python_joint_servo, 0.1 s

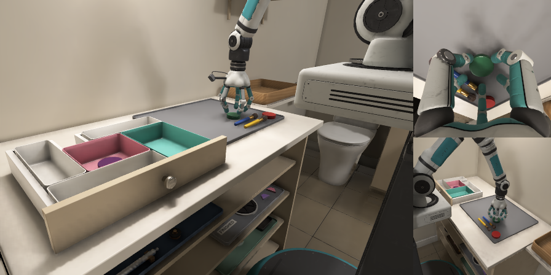R joints 12 34 117 0 29 90, 512 -95 847, 0 0 -100, -20 -98 0, 64, tips 0 -40 147, 38 -12 147, 24 32 147, -23 33 147, -39 -13 146. Torso joints 694. Base. Camera -16 703 1103, 59 -71 -38, -76 -65 4
arm.servo_j([0.208, 0.588, 2.045, 0.000, 0.502, 1.562])
arm.gripper.move(0.064)
arm.move_thumb(0.000, -0.040, 0.147)
arm.move_index(0.038, -0.012, 0.147)
arm.move_middle(0.024, 0.032, 0.147)
arm.move_ring(-0.023, 0.033, 0.147)
arm.move_little(-0.039, -0.013, 0.146)
torso.move(0.694)
base.move(0.000, 0.000, 0.000)

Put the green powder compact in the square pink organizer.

arm.servo_j([0.206, 0.605, 2.038, -0.005, 0.496, 1.573])
arm.move_middle(0.023, 0.032, 0.147)
